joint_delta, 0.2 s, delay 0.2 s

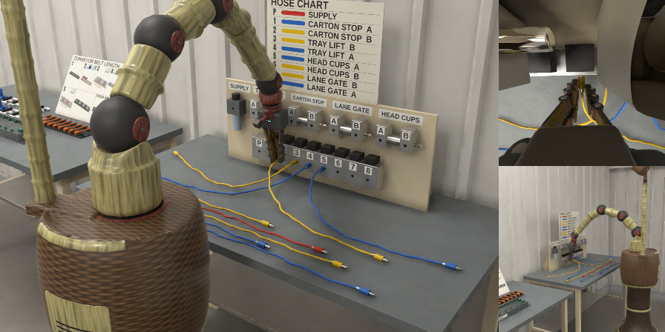R joints 7 44 20 74 -2 32 9, 763 -96 91, 17 -4 -98, -25 -97 0, 13. Torso joints 340. Base. Camera -930 -726 805, 85 37 -38, 39 -92 -2

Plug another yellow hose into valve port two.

R501515491478499507499487 B500500500
